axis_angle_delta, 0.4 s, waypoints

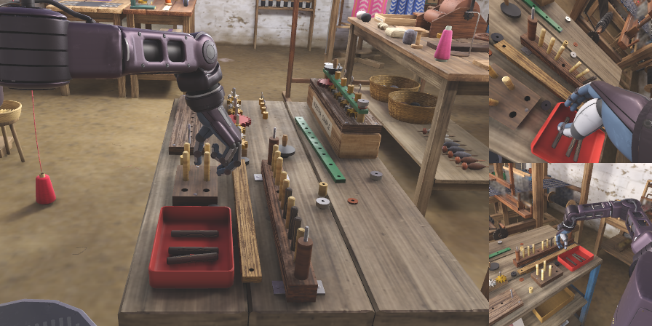R 462 -319 123, -32 14 -94, 87 -36 -35, 30, tips 13 18 104, 20 61 105, 6 61 105, -8 34 55, -18 33 50. Base. Camera 218 -1013 482, 37 82 -43, 92 -39 5

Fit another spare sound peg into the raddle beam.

position: 3.1 11.1 -0.6; rotation: -0.37 -0.92 0.14 20.4; gripper: 3.0; thumb: 0.0 0.0 0.0; index: 0.0 0.1 0.0; middle: 0.0 0.0 0.0; ring: 0.0 0.0 -0.1; little: 0.0 0.0 0.0
base: 0.0 0.0 0.0
